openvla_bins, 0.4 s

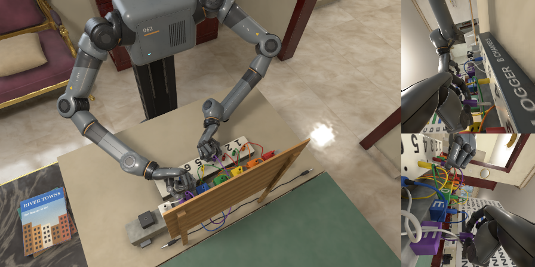R -41 210 887, 52 85 -7, 84 -53 -10, 1, tips 16 33 108, 25 55 109, 6 45 63, -14 43 56. L 56 105 1042, 47 88 -9, 73 -33 59, 0, tips 14 -33 108, 25 -54 109, 6 -45 63, -14 -43 56. Base. Camera 1896, 3 -52 -86

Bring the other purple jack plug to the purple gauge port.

123 130 130 128 128 128 0 128 128 128 128 128 128 128 128 128 128 128 128 128 128 128 128 128 128 0 128 128 128 128 128 128 128 128 128 128 128 128 128 128 128
